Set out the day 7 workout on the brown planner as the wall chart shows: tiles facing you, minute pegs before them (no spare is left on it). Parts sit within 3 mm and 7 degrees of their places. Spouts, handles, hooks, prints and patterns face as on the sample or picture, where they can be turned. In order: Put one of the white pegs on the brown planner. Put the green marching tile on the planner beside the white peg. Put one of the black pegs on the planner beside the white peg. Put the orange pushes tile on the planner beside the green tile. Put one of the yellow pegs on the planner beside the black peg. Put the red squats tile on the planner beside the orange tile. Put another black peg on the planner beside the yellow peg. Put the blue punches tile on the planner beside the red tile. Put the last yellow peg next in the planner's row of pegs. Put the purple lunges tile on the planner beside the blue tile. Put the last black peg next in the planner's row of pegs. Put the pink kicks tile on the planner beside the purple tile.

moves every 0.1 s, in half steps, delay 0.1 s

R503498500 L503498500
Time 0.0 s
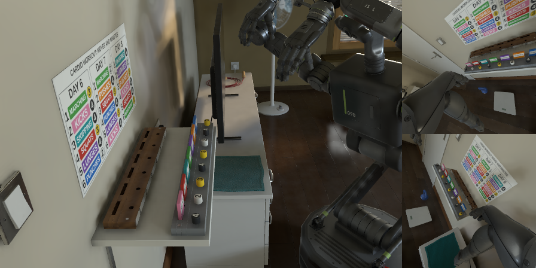C527 R551581587500600500415500448096t515488623i521606624m504606625r487607622l472604602e564588653 L563582498500600500585500552096t515512623i521394624m504394625r487393622l472396602e643567468

B502502500
B507508500
B515517500
B523526500
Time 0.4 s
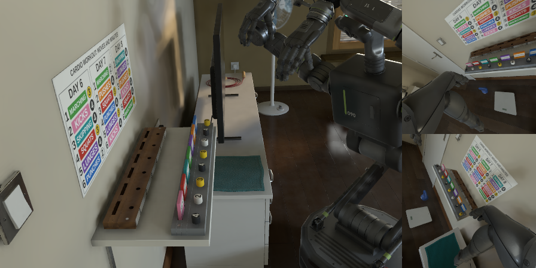C527 R551581585500600499415500448096t515488623i521606624m504606625r487607622l472604602e564588652 L563582497500600500585500552096t515512623i521394624m504394625r487393622l472396602e642567467

B529534500
B534540500
R501498499 B539545500
B542548500
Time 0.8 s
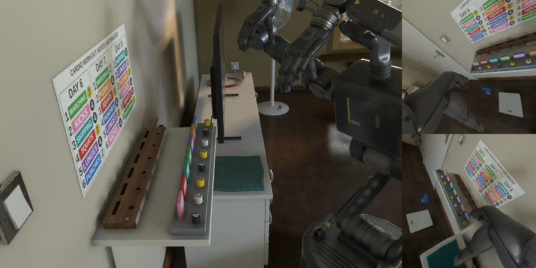C527 R548581564500600500415500448096t515488623i521606624m504606625r487607622l472604602e561587634 L560582476500600500585500552096t515512623i521394624m504394625r487393622l472396602e640567449

B544550499
B544551499
B545551500
B543549500
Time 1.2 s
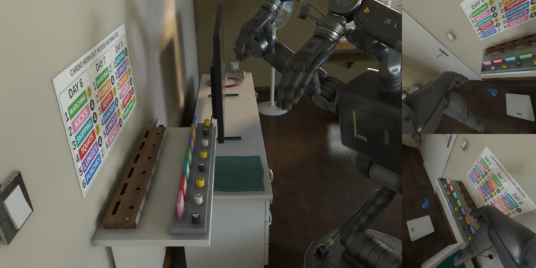C527 R543581537500600500414500448096t515488623i521606624m504606625r487607622l472604602e556588607 L554582448500600500585500552096t515512623i521394624m504394625r487393622l472396602e634567422

B539544500
B534539500
B529533500
B522526500
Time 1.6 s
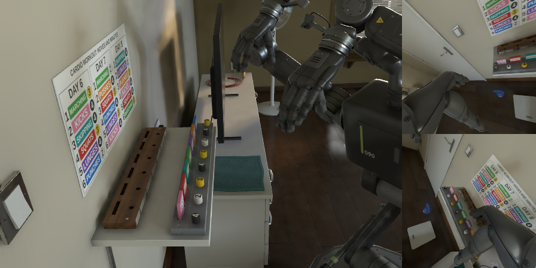C527 R538581512500600500414500448096t515488623i521606624m504606625r487607622l472604602e552588582 L550582424500600500585500552096t515512623i521394624m504394625r487393622l472396602e630567397

B515518500
B508510500
hold
hold
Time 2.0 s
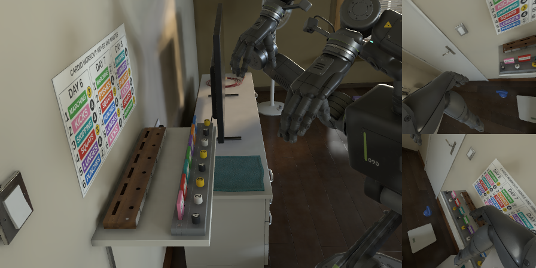C527 R537580503500600500414500448096t515488623i521606624m504606625r487607622l472604602e550588571 L549582415500600500585500552096t515512623i521394624m504394625r487393622l472396602e628567386

hold
hold
hold
hold
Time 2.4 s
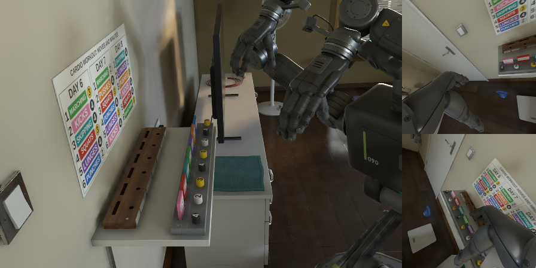C527 R537581505500600500414500448096t515488623i521606624m504606625r487607622l472604602e550588571 L549582416500600500585500552096t515512623i521394624m504394625r487393622l472396602e628567386

hold
hold
hold
hold
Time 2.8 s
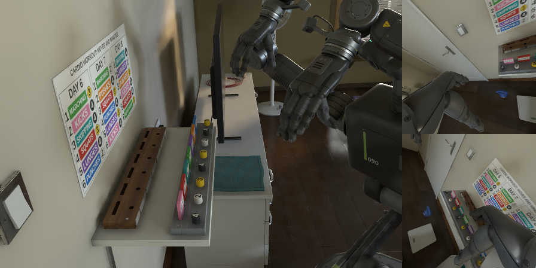C527 R537581504500600500414500448096t515488623i521606624m504606625r487607622l472604602e550588571 L549582416500600500585500552096t515512623i521394624m504394625r487393622l472396602e628567386

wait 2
Ri501500500r500489501l500498501
Ri502500500m501500500r500458494l502476507
Rm502500500r502436467l506446496
Ri502500500m502500500r503447447l507438468
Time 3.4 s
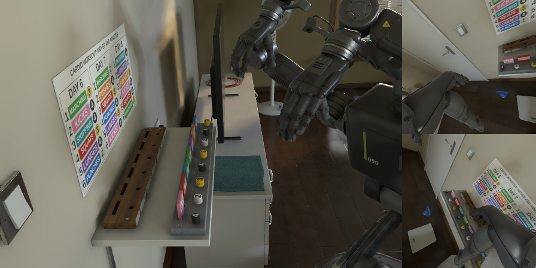C527 R537581504500600500414500448096t515488623i522605624m504606625r487592623l472599605e550588571 L549582416500600500585500552096t515512623i521394624m504394625r487393622l472396602e628567386

Rr502475452l504460454
Rl502486464
Rr500500493l501500485
Ri500498501r500500497l501501493
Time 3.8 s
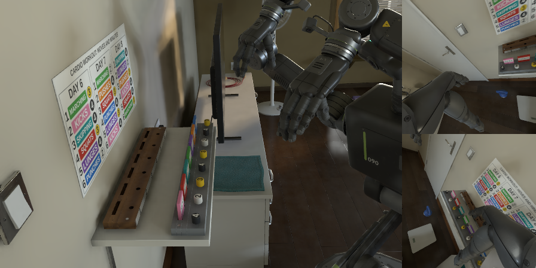C527 R537581504500600500414500448096t515488623i524605624m506606625r490540569l478539566e550588571 L549582416500600500585500552096t515512623i521394624m504394625r487393622l472396602e628567386

R498502493499502501500t500506501i500491501m500494500 L507496493
R490512482499506504500t500511501i500486501m500488500 L512494481
R481522471500510506500t500511501i500488500m500488500l500500499 L519492466
R475528462499512507500t500512500i500490499m500488500 L527492451
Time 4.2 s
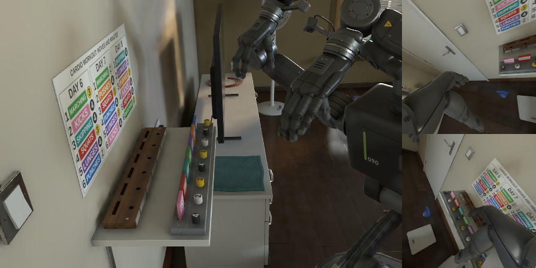C527 R536582503499600499414499450090t515493624i524596626m506601625r490540566l479540560e549588571 L549582415500600500585500552096t515512623i521394624m504394625r487393622l472396602e629567385

R469532454497512509500t500513500i500489500m500488500 L534490441
R464538448496512507500t500513500i500488500m500488500 L534488438
R459544441497512509500t500513500i500487500m500488500 L529488447
R453548436497514509500t500512500i500488500m500488500e481502474 L522490460e524504484
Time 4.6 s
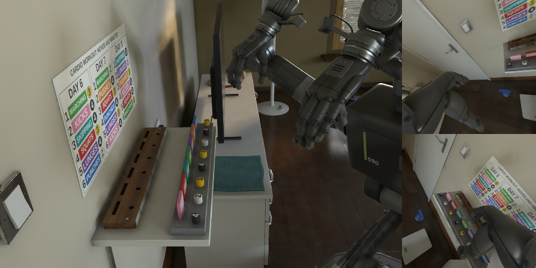C527 R529588494495600498410494457060t515508624i524582625m506585625r490540566l478539559e546589568 L555580404500600500585500552096t515512623i521394624m504394625r487393622l472396602e635569379

R449552432497514509500t500510500i500495500m500488500e479500466 L516494477
R448554430496514507500t500508500i500496500m500495500e477502461 L510496490
R446558426497512509500t500502500i500498500m500496500e472504454
R445558425497512509500t500499500i500499500m500499500e472504448
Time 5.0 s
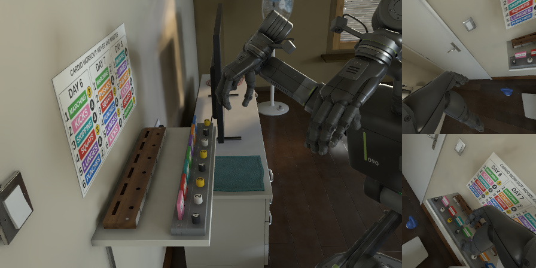C527 R519599481489599498407489466036t515521624i524573625m506572625r490540566l478539559e542589561 L558579398500600500585500552096t515512623i521394624m504394625r487393622l472396602e638570376

R445558425497512509500t501508498i499495499m500493498r500500499l501500499e473502444
R443558423496514507500t500502500i500499500m500499500r500500501l501500500
R445558425496514510500t500509499i500496500m500496499r500500499l500500499
R445558428496514510500t499497501i500502501m500503501r500500501l500500501
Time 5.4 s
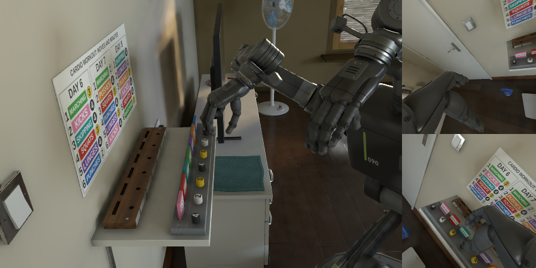C527 R506611466484599497405484474027t516526623i523568625m506568624r490540565l479539559e537590550 L557579398500600500585500552096t515512623i521394624m504394625r487393622l472396602e638570376

R448556430497512509500 L503498500
R452556435496512507500i500502500
R462558447497512509500t500498500
R472564462497514509500
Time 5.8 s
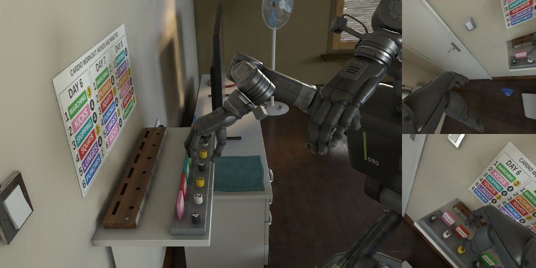C527 R495623452479598497404479483031t515524624i523570626m506570625r490540566l479539560e532593536 L557579398500600500585500552096t515512623i521394624m504394625r487393622l472396602e638570376

R485566478496510507500
R494566492
R500554500
R501538501
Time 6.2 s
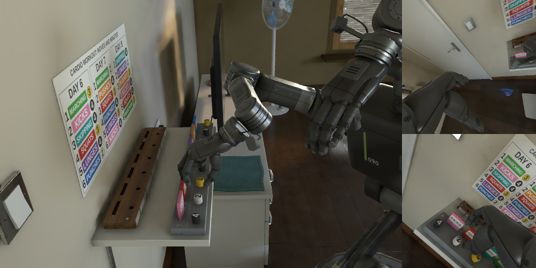C527 R491637446475597497404474490032t515523624i524570625m506571625r490540566l479539560e529598530 L558579398500600500585500552096t515512623i521394624m504394625r487393622l472396602e638570376

R503522500
R503510500
hold
R501498501
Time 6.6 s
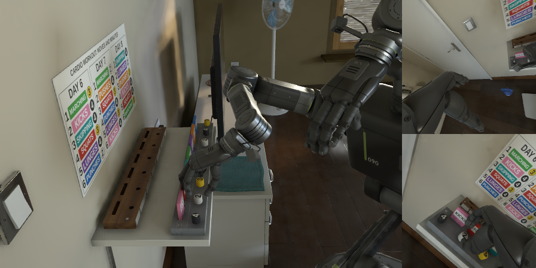C527 R491643446474597497404474490032t515523624i524570625m506571625r490540566l479539560e528600530 L558579398500600500585500552096t515512623i521394624m504394625r487393622l472396602e638570376

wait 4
R504496501 L504496501
hold
hold
R501496501
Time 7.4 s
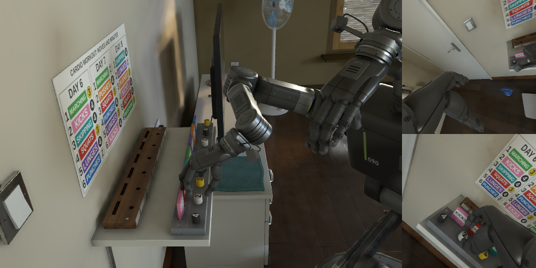C527 R491643446475597497404474490032t515523624i524570625m506571625r490540566l479539560e528600530 L558579398500600500585500552096t515512623i521394624m504394625r487393622l472396602e638570376

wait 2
R502510504
R500524506t500503500i500497500m500497500
R500528506t500505500i500495500m500495500
R501518501i500495500
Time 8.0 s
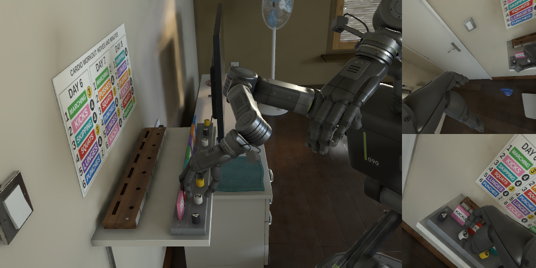C527 R491645447474597497404474490031t515523624i524570625m506570625r490540566l479539560e528601531 L558579398500600500585500552096t515512623i521394624m504394625r487393622l472396602e638570376

R503506500t500504500i500495500m500495500
R503500500501500501500t500504500i500495500m500495500
Rt500504500i500495500m500495500
Rt500504500i500495500m500495500
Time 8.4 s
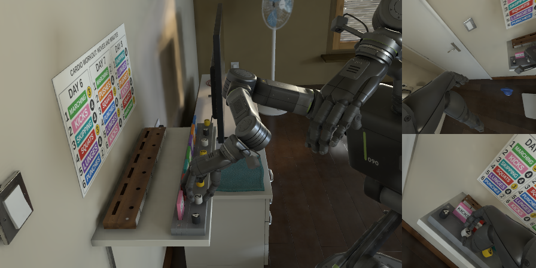C527 R491648447474597497404474490020t515529624i524563625m506564625r490540566l479539560e527603531 L558579398500600500585500552096t515512623i521394624m504394625r487393622l472396602e638570376

Rt500499500i500494500m501500500
R501494501t501505499i500498499m500498499r500500499l500500499
R501480501t501514496i499495498m500494497r500500497l500500498
R501462501t502521493i498494497m499491496l501500497
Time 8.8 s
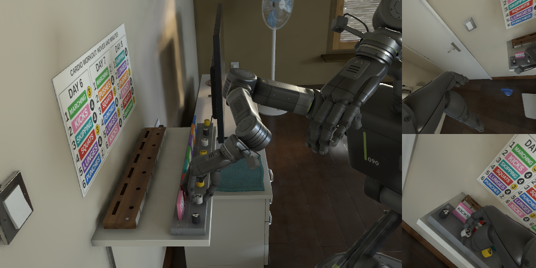C527 R491647447474597498404474490017t515528625i524559626m506562626r490540566l479539560e527603531 L558579398500600500585500552096t515512623i521394624m504394625r487393622l472396602e638570376

R503436500t501515495i499494498m500493497r500500497e511468500
R500420500t501515496i499492498m500492497r500500497l501501497
R483416500500502506500i499492497r500500497
R462430499500502511500t501515495i498492497r500500497l500500498 L503498500
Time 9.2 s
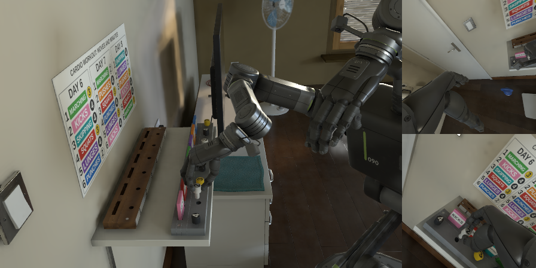C527 R491637447474597497404474490014t515531624i524560625m506561625r490540563l479540557e529597531 L558579398500600500585500552096t515512623i521394624m504394625r487393622l472396602e638570376

R431460497500500514500t502517495r500500497l500500498
R407488496502500516500l500500498
R395506497502500516500t502518494i499492497m499491496r500501497l500501498
R395506497500500517500t502520493i499491497m499490496l500501498
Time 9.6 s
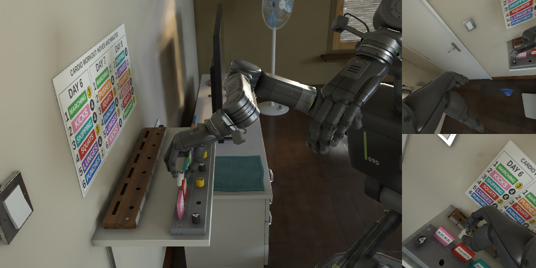C527 R478628447466594498406466490014t515531624i524559625m506561625r490540559l479540554e530596529 L558579398500600500585500552096t515512623i521394624m504394625r487393622l472396602e638570376

R397508498499500516500t502521493i498490497l500501498
R400512498499500516500r500501499
R416534498500500514500l500501499
R439556497
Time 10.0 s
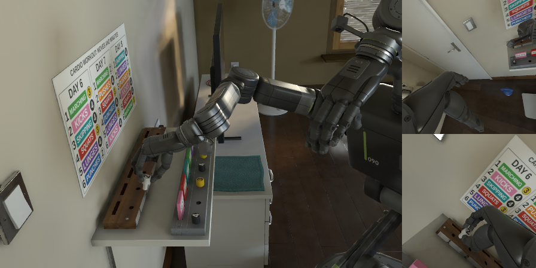C527 R456630446458591499410458490013t515531624i524559625m506561625r490541557l478541552e528600524 L558579398500600500585500552096t515512623i521394624m504394625r487393622l472396602e638570376

R467562499500500506500r500501499
R489548500
R503526500
hold
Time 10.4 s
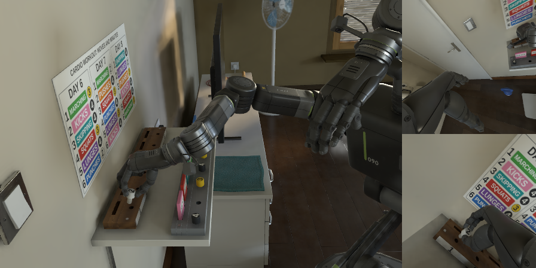C527 R447640446454589499412454490013t515531624i523559625m506561625r490542556l478542551e526607522 L558579398500600500585500552096t515512623i521394624m504394625r487393622l472396602e639570376

hold
hold
R501498501
hold
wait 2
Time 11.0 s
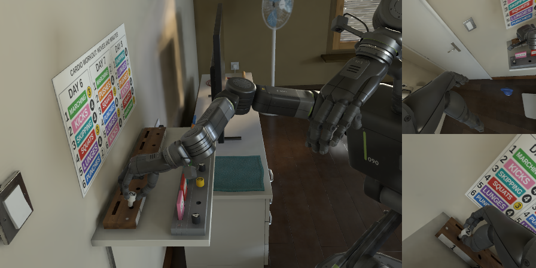C527 R448642446453589499412454490013t515531624i523559625m506561625r490542556l478542551e526607522 L558579398500600500585500552096t515512623i521394624m504394625r487393622l472396602e639570376

hold
R503502500503504500500
R501508499504506501500
R501510499
R503508500
R504504501
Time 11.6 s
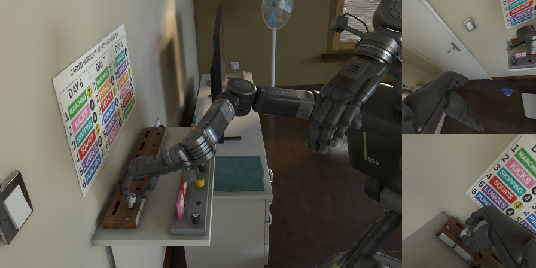C527 R448643446453588502412453491013t515531624i523559625m506561625r490542556l478542551e526608520 L558579398500600500585500552096t515512623i521394624m504394625r487393622l472396602e639570376

R507502501
R507500501501500499500t501521493r499501500
R507500501500500497500
R500498500500500486500
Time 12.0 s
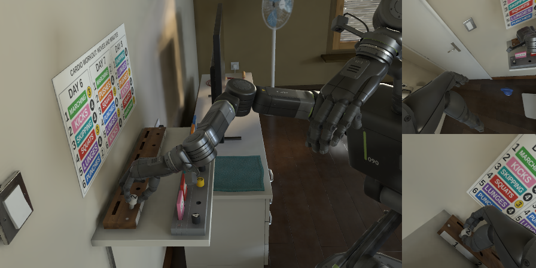C527 R448645446453588502412454491013t515532624i523559625m506561625r490542556l478542551e526608520 L558579398500600500585500552096t515512623i521394624m504394625r487393622l472396602e639570376

R493498502498500476500
R487502502499500469500
R487506502498500470500
R492504500498500479500
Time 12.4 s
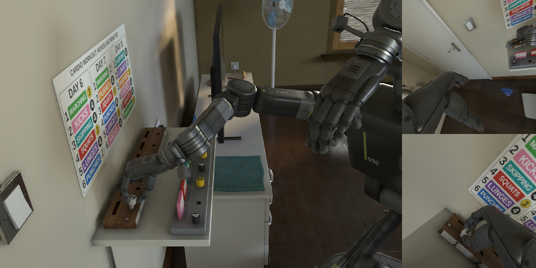C527 R447645446466594502406466492013t515532624i523560625m506561625r490543556l478542551e526608518 L558579398500600500585500552096t515512623i521394624m504394625r487393622l472396602e639570376

hold
hold
hold
hold
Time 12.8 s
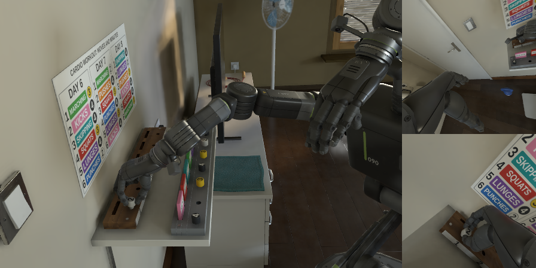C527 R446646446475597501404475492013t515532624i523559625m506561625r490543556l478542551e526609515 L558579398500600500585500552096t515512623i521394624m504394625r487393622l472396602e639570376

R499504501498500493500
R496510502500500486500t501516495i499492497m500493497
R496510502498500487500t500505499i500497499m500497499
R499502501500500494500t500499500i500501500m500501500
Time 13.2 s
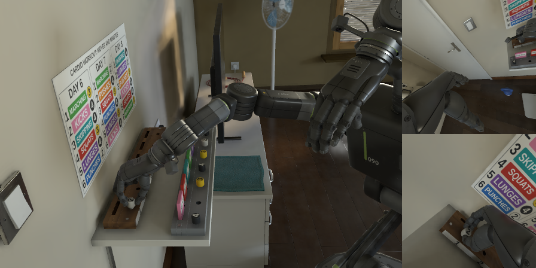C527 R446647446479598500403479492013t515532624i524559625m506561625r490543556l478542551e526609513 L558579398500600500585500552096t515512623i521394624m504394625r487393622l472396602e639570376

Rt500499500i499502500m500501500
Rt500499500i499502500m500502500
Rt500498500i500502500m500502500
Rt500495500i500507500m500506500r500499501l500499501
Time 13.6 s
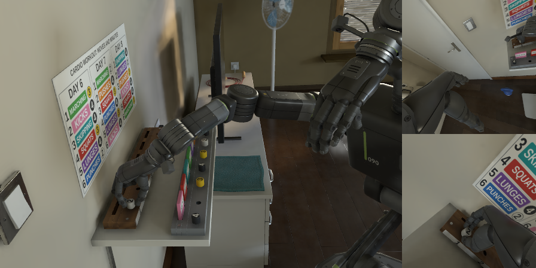C527 R445648446482598500402482492018t515529625i523562626m506563626r490543556l478542551e526610512 L558579398500600500585500552096t515512623i521394624m504394625r487393622l472396602e639570376

Rt500495500r500498504l500500503
Rt501498500i500505500m500503500r500499504l500499504
R503496500i500501500r500499507l501498506
R503494500l501498503
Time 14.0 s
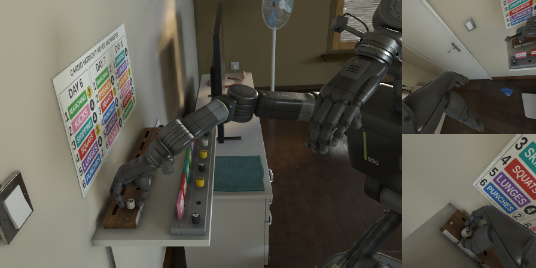C527 R445648446482598500402482492028t514525625i523568626m506568626r490541559l478542554e526610512 L558579398500600500585500552096t515512623i521394624m504394625r487393622l472396602e639570376

R503476500r500499505l501499502
R504454501r500500502l500500502
R509426508500502503500r500500502
R517416522500504506500
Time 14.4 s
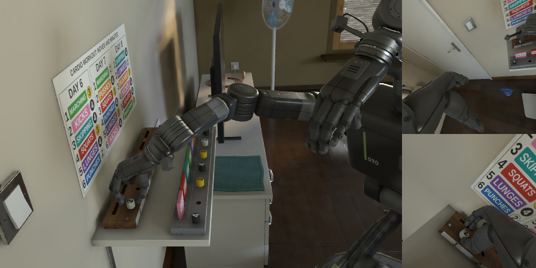C527 R445644446482598500402482492027t515526625i523568626m506568625r490540565l478540557e527608512 L558579398500600500585500552096t515512623i521394624m504394625r487393622l472396602e639570376

R538434550499506507500l501500501
R558470575497508509500
R570494592499508507500l501499501
R573500597499508507500
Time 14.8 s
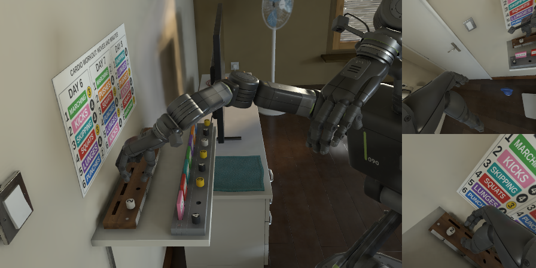C527 R452632454477597500403477496027t515526625i523568626m506568625r490540566l478540559e527602524 L558579398500600500585500552096t515512623i521394624m504394625r487393622l472396602e639570376

R574500596499508507500e519494613
R576500597500508506500e524504608
R577498596500506506500e528510601
R574500596500506506500e530520596
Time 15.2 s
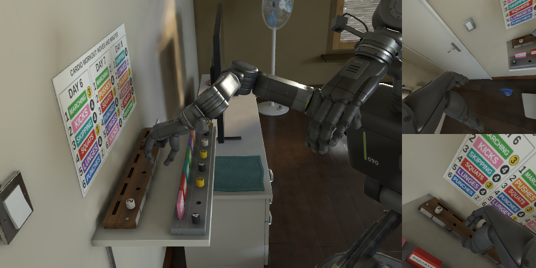C527 R466632473471596501404471501027t515526625i523568626m506568625r490540566l479539560e531601548 L558579398500600500585500552096t515512623i521394624m504394625r487393622l472396602e638570376

R573502595502508507500e536522595
R570508589502508507500e536528584
R552520564e527528559
R530534535500502500500e515524534
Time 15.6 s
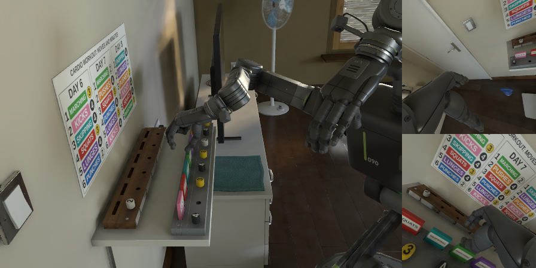C527 R480633492466594502406466506027t515526625i523568626m506568625r490540566l479539560e538605567 L558579398500600500585500552096t515512623i521394624m504394625r487393622l472396602e638570376

R510528513
R503514503
hold
hold
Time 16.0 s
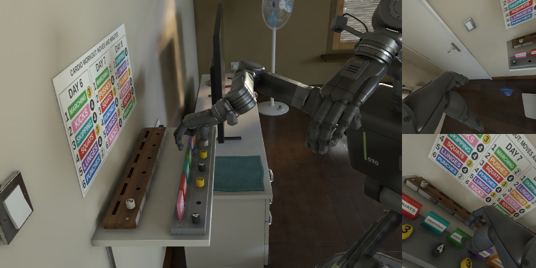C527 R483638497466594502406466507027t515526625i523568626m506568625r490540566l479539560e540609571 L558579398500600500585500552096t515512623i521394624m504394625r487393622l472396602e638570376

hold
R504510498
R503522497500502500500t500504500i500497500m501497500
R501524499t500506500i500495500m501495500
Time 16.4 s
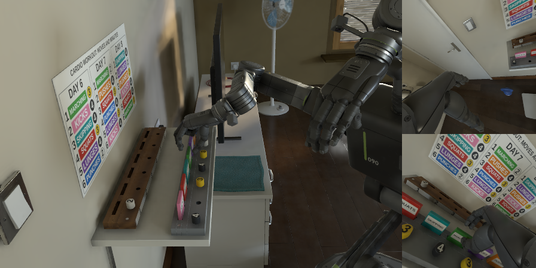C527 R484638497466594502406466507027t515526625i523568626m506568625r490540566l479539560e540609571 L558579398500600500585500552096t515512623i521394624m504394625r487393622l472396602e638570376

R501516499i500495500m500495500
Rt500505500i500494500m500494500
Rt500505500i500494500m500494500
R503496500t500505500i500494500m500494500
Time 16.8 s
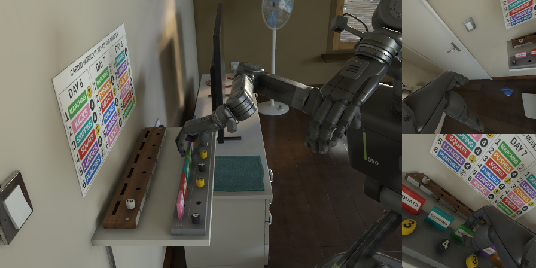C527 R483643496466594503406466508016t515532625i523562626m506562626r490540566l479539560e540610571 L558579398500600500585500552096t515512623i521394624m504394625r487393622l472396602e638570376

Rt500505500i500494500m500494500
Rt500501500i500494500m500494500
R503494500t500505499i500497499m500498499
R503480500t501514495i499495497m499495496r500500498l500501498
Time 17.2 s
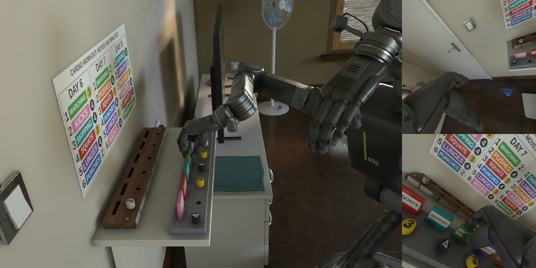C527 R484643496466594503406466508007t515534625i524557626m507556626r490540566l479539560e540610571 L558579398500600500585500552096t515512623i521394624m504394625r487393622l472396602e638570376

R503460500t502523491i498493496m499493495r500500497l501500497
R501432499t502523491i498491496m499491495
R500416494500500503500i498489496m499489495r500500497l501500497
R482416475503500506500r500500497e492456468
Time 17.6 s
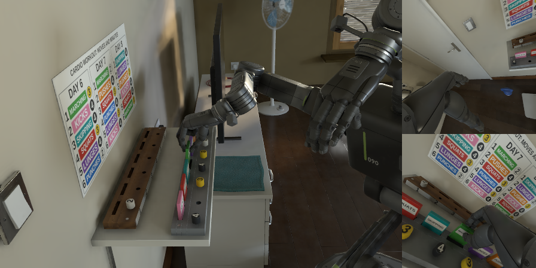C527 R483636497466594503406466508004t515537624i524556625m506556625r490540564l479539557e540608571 L558579398500600500585500552096t515512623i521394624m504394625r487393622l472396602e638570376

R464432451506502508500l500500498e480452442
R445460430504502510500r500500497l500500498
R435486418503502508500
R429498415503500508500r500501497l500501498
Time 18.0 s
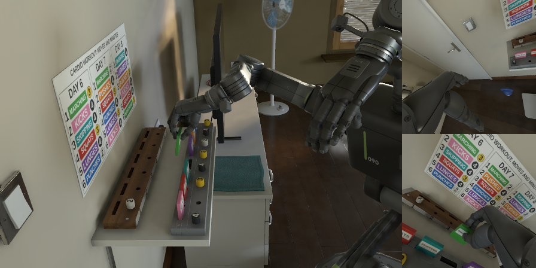C527 R477623489462592505408462507004t515537624i524556625m505556625r490540561l479539555e537600561 L558579398500600500585500552096t515512623i521394624m504394625r487393622l472396602e638570376

R430498414503500508500
R430498414503500508500
R430498414503500508500r500501498l500501498
R429498415503500508500
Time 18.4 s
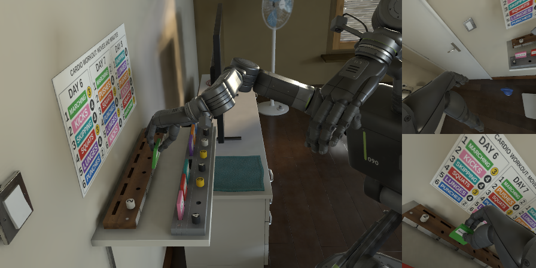C527 R462623472458591507410458507004t515537624i524556625m505555625r490541558l478540553e530598542 L558579398500600500585500552096t515512623i521394624m504394625r487393622l472396602e638570376

R429498415504502510500
R429502415504502510500
R435510418503500511500m500491496r500501499l500501500
R451536439
